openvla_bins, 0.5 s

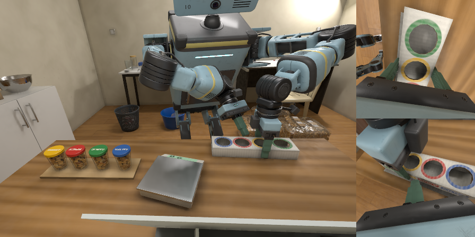R 252 53 632, 36 89 -28, -89 24 -38, 0. L 287 98 581, 4 90 42, -15 43 -89, 75. Base. Camera 377, -5 -90 -44

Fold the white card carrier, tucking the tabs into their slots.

85 134 108 131 127 130 0 128 128 128 128 128 128 167 128 128 128
